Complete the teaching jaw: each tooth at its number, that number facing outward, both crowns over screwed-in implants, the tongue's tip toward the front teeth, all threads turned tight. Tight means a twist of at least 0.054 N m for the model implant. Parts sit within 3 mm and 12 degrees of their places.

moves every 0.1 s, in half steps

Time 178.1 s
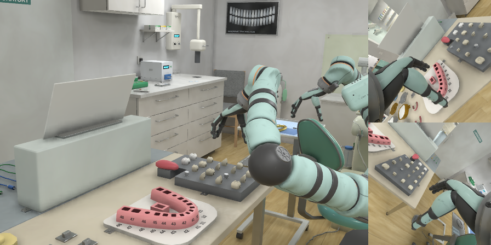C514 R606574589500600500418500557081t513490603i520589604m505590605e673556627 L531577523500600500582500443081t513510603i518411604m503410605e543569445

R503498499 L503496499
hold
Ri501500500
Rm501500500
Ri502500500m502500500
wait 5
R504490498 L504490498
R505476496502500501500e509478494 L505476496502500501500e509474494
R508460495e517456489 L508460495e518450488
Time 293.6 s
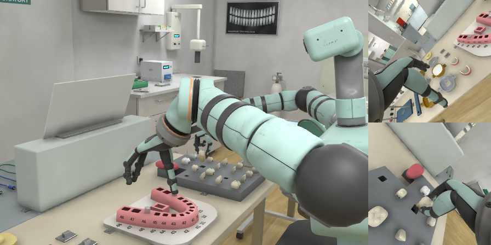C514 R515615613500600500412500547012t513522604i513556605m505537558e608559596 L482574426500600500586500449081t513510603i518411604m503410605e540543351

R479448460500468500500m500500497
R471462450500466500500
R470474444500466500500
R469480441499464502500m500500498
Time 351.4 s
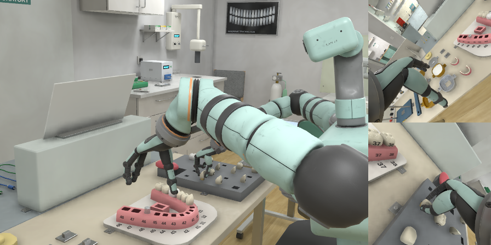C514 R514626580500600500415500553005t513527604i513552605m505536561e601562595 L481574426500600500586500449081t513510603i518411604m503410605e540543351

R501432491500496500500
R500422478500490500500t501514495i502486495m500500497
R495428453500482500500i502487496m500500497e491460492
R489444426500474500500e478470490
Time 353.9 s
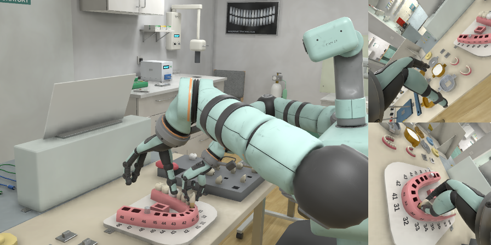C514 R504623517499600501401499488005t513527604i513552605m506537553e569565580 L481574425500600500586500449081t513510603i518411604m503410605e540543351

R503518499
R503512499
R503508499t502510497i502490496m500500499
Rt501503499i501496499m500500499
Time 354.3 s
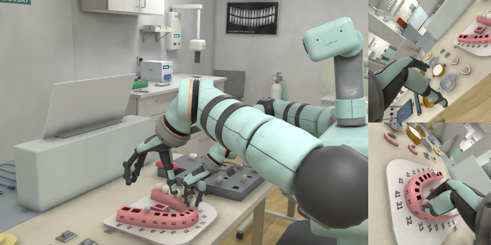C514 R504627517499600501401499488005t513527604i513552605m506537553e569567580 L481574425500600500586500449081t513510603i518411604m503410605e540543351

R503496502t500499500i500501500m500500501
Rt500499500i500501500m500500501
Rt500498500i500502500
Rt500498500i500502500
Rt500497500i500503500
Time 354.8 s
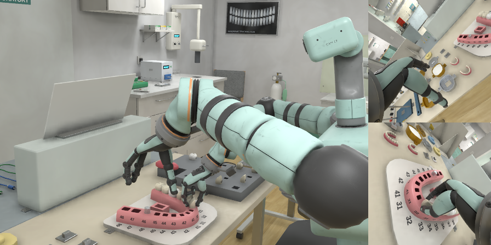C514 R504627517499600501401499488009t513524604i513555605m506537554e569567580 L481574425500600500586500449081t513510603i518411604m503410605e540543351

R503492499m500500501
R503472499t500496500i500504500m500499504
R504450505500502500500m500499506
R516440527500508500500m500499506
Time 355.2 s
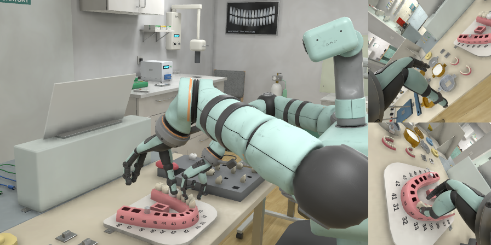C514 R504620518499600501401499489014t513521604i513559605m506536558e570563580 L481575425500600500586500449081t513510603i518411604m503410605e540543351

R529440555500516500500m500500505
R542454578500520500500
R550474592500522500500
R551488598498522499500
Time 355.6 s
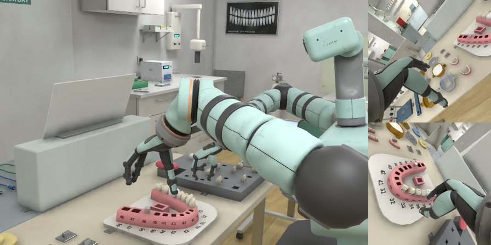C514 R513612536498600501400498505015t513520604i513559605m506536562e584556588 L481574425500600500586500449081t513510603i518411604m503410605e540543351

R550494599499522497500t500499500
R551498601501522498500
R551498601501522498500
R551498598501524498500
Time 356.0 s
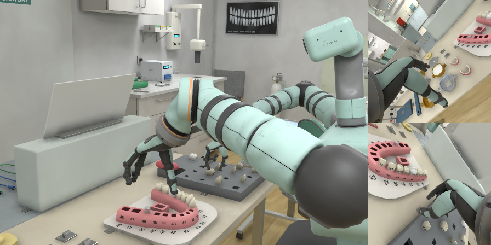C514 R524611558499600500402499521016t513519604i513559605m506536562e605554595 L481574426500600500586500449081t513510603i518411604m503410605e540543351

R551498598500524500500
R551498598500522500500
R551498598501522498500e575484494
R549500597501522498500e566484491
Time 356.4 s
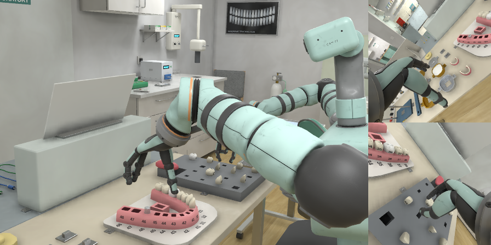C514 R535612579499600500407499538016t513519604i513559605m506536562e624551595 L482574426500600500586500449081t513510603i518411604m503410605e540543351

R547504596500522500500e555488488
R542516585500520500500e542498491
R536524569501518498500
R525532545501514498500
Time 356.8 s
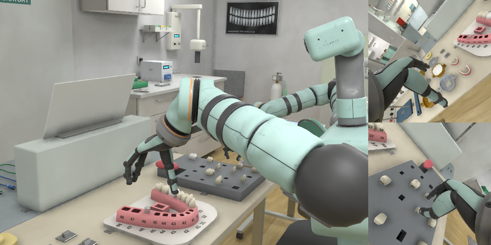C514 R543616597500600500414500551016t513519604i513559605m506536562e634550593 L482574426500600500586500449081t513510603i518411604m503410605e539543351

R514532523500508500500
R506520506
R502504501
hold
hold
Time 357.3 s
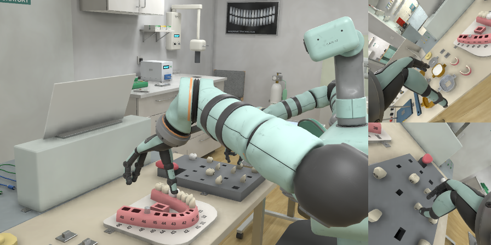C514 R544620599500600500415500553016t513519604i513559605m506536562e634551593 L481574426500600500586500449081t513510603i518411604m503410605e539543351

R501512498
R501526498
R501528498
R501526498t500502500i499498500
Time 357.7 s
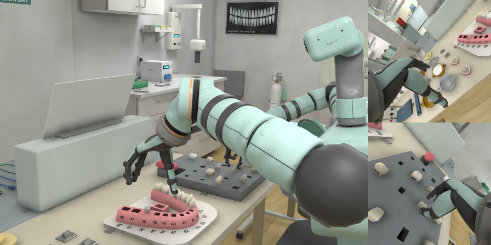C514 R544625598500600500415500553016t513519604i513559605m506536562e633553594 L481574426500600500586500449081t513510603i518411604m503410605e539543351

R501520498t500507500i499496500
R501512498t500509500i500496500
R503508499t500503500i500495500
Rt500502500i500495500
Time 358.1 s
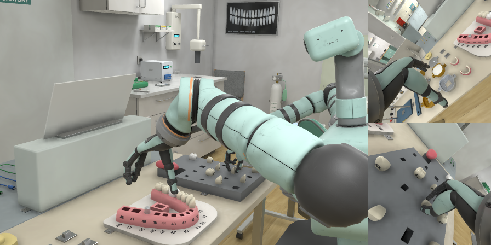C514 R544629598500600500415500553007t513526604i513555605m506536562e632555594 L481574426500600500586500449081t513510603i518411604m503410605e539543351

Rt500502500i500496500
R501498498t500501500i500498500
Rt501506499i501493498m500500499
Rt501511497i502488496m500500497
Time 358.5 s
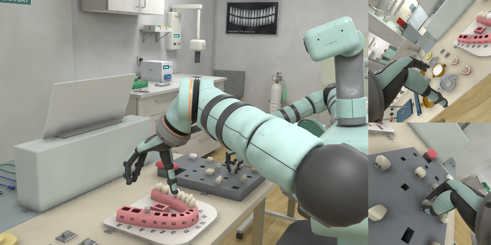C514 R544629598500600500415500553006t513526604i513552605m506536562e632555594 L481574426500600500586500449081t513510603i518411604m503410605e539543351

R503492499t501513496i502487495
R503472499t501514495i502486495m500500497
R501448496m500500497
R497426486
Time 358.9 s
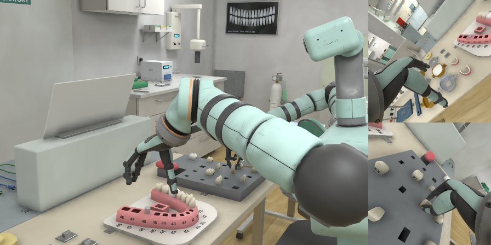C514 R544624598500600500415500553004t513528604i513551605m506537558e634553593 L481574426500600500586500449081t513510603i518411604m503410605e539543351

R490416472m500500497
R476428446500498500500
R463448421500496500500
R456468407500496500500m500500498e439494510
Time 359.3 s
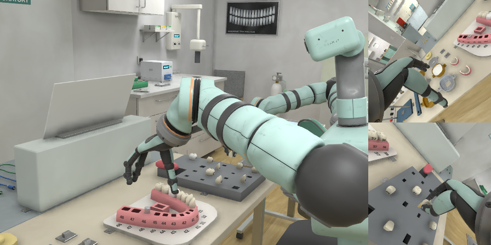C514 R539609587500600500414500551003t513528604i513551605m506537555e630550593 L482574426500600500586500449081t513510603i518411604m503410605e539543351

R454480403500496500500
R455488401500494500500
R456494399t502513496m500501498
R458498400500496500500
